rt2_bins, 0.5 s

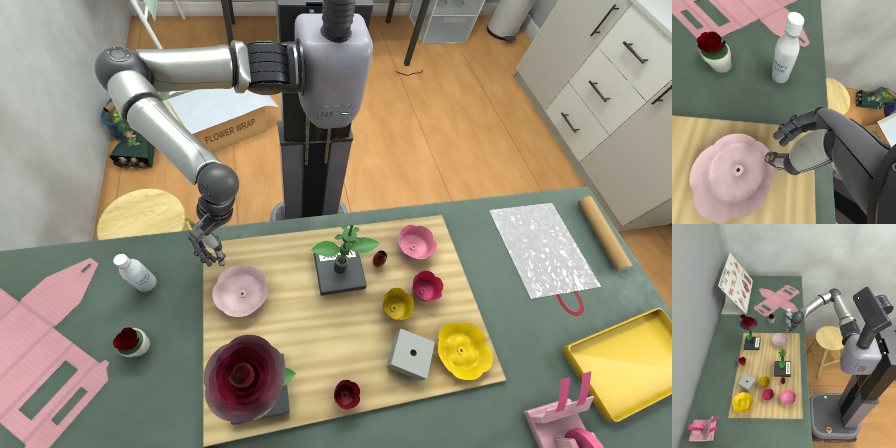R 442 -312 1025, 53 22 -82, -43 -76 -48, 18, tips 13 24 105, 20 54 105, 5 55 105, -8 34 56. Base. Camera 761 -179 1713, -47 18 -86, 18 98 10

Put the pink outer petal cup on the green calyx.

0 128 123 125 130 128 125 199 128 128 128 128 128 128 128 128 128 128 128 128 128 128 128
